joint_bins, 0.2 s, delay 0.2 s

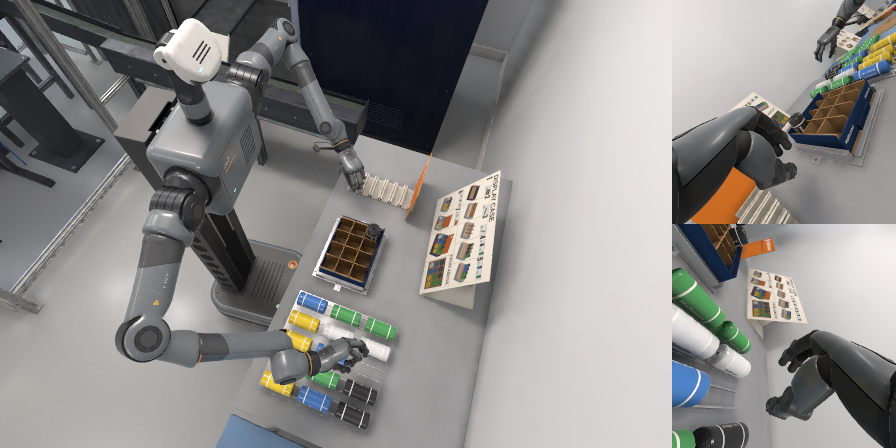R joints 9 83 -49 104 64 15 -34, 564 -383 149, 68 -6 -73, 46 82 35, 51, tips 17 13 124, 27 81 125, 6 81 125, -13 40 67. L joints -10 85 -33 129 111 1 -54, 413 227 129, 30 -30 -91, -65 63 -42, 20, tips 17 -29 123, 25 -65 124, 6 -65 124, -13 -40 66. Torso joints 806. Base. Camera 535 -560 1275, -11 47 -88, 97 26 2

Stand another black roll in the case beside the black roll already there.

159 125 87 101 83 144 159 136 128 128 128 128 128 128 128 128 128 128 128 128 128 128 128 127 128 127 128 52 128 128 128 128 128 128 128 128 128 128 128 128 128 128 128 128
